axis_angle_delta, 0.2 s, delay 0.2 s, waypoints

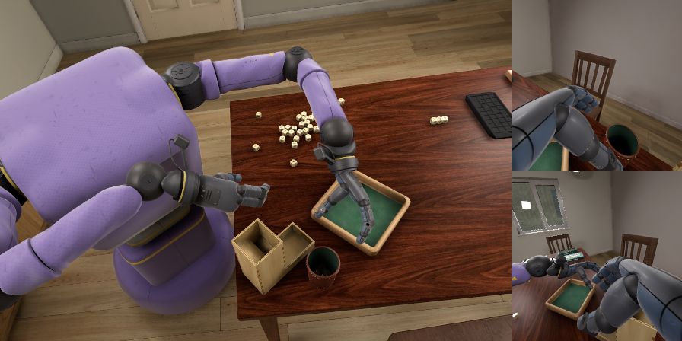R 521 180 1004, -13 72 -68, 97 24 7, 54, tips 17 5 106, 26 75 107, 7 75 107. L 670 299 896, 19 -74 -65, -97 -25 0, 83, tips 17 11 104, 26 -92 107, 7 -92 107. Camera 878 -11 1574, -53 31 -79, 62 78 -10

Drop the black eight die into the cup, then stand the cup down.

right position: 0.0 0.0 0.0; gripper: 5.5; thumb: 0.0 0.0 0.0; index: 0.0 0.0 0.0; middle: 0.0 0.0 0.0
left position: -0.2 0.4 0.6; rotation: -0.31 0.85 -0.42 0.1; thumb: 0.0 0.0 0.0; index: 0.0 0.0 0.0; middle: 0.0 0.0 0.0
